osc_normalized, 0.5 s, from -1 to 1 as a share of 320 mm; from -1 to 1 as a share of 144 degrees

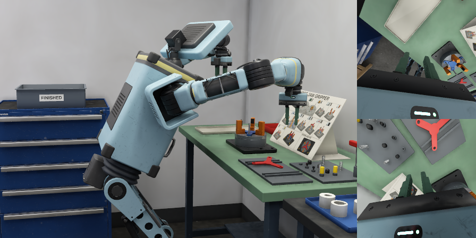R 561 -243 174, 1 0 -100, -90 45 -1, 24. L 455 359 307, 0 0 -100, 49 -87 0, 38. Base. Camera -327 -1887 487, 23 96 -17, 97 -24 1

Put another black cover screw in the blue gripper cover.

[0.022, -0.333, -0.067, 0.004, 0.000, -0.292, 0.56, 0.000, 0.000, 0.000, 0.000, 0.000, 0.000, 0.30, 0.000, 0.000, 0.000]
